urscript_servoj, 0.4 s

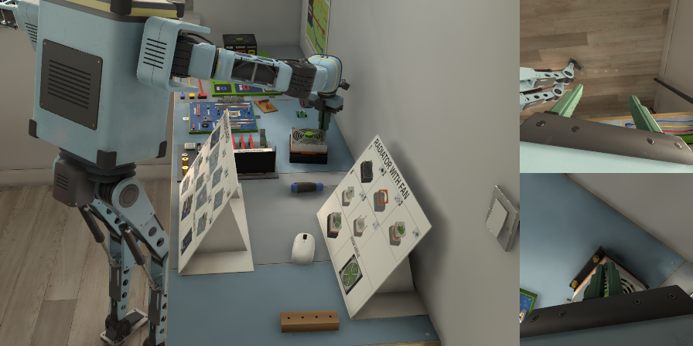R joints 85 48 -85 65 -98 75 -159, 554 -422 76, 0 0 -100, -8 -100 0, 8. L joints 118 104 -95 142 -87 97 -28, 241 419 263, 0 1 -100, 91 41 1, 82. Torso joints 485. Base. Camera -1086 -1296 1021, 70 49 -53, 58 -81 2
servoj([1.4853, 0.8432, -1.4769, 1.1331, -1.7109, 1.3137, -2.7687]) # right
rq_move(236) # right
servoj([2.0624, 1.8102, -1.6637, 2.4748, -1.5174, 1.6964, -0.4824]) # left
rq_move(64) # left
set_torso([0.485])
set_base([0.000, 0.000, 0.0000])

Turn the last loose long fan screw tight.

servoj([1.4845, 0.8407, -1.4737, 1.1325, -1.7175, 1.3204, -2.6498]) # right
rq_move(255) # right
set_base([0.000, 0.000, -0.0002])
